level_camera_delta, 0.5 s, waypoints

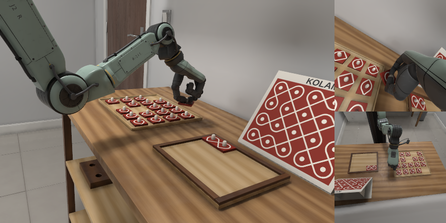R 89 258 900, 0 100 1, 94 0 34, 0, tips 22 42 128, 25 69 130, 8 54 76, -14 52 67. Base. Camera 340, 2 31 95, 100 -7 0

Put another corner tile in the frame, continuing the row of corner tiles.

R584511315498556501500t501504499i501495498m500499501r500500500
